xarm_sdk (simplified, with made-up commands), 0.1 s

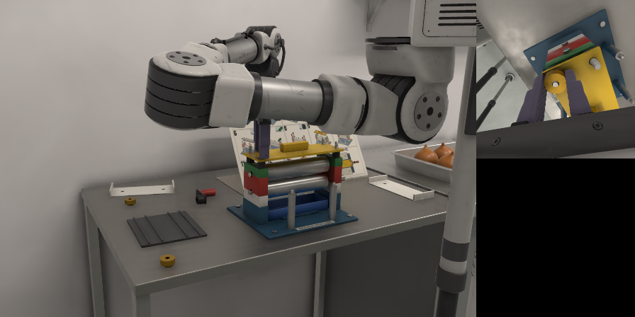R 510 -139 172, -1 0 -100, 52 -85 0, 25. Base. Camera 266 776 400, 30 -92 -25, -95 -31 0
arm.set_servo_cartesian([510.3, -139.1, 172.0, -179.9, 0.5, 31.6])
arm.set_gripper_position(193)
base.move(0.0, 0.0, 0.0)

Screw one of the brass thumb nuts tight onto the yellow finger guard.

arm.set_servo_cartesian([511.3, -138.1, 172.9, -180.5, 0.3, 5.6])
arm.set_gripper_position(0)
base.move(-0.1, 0.0, 0.0)
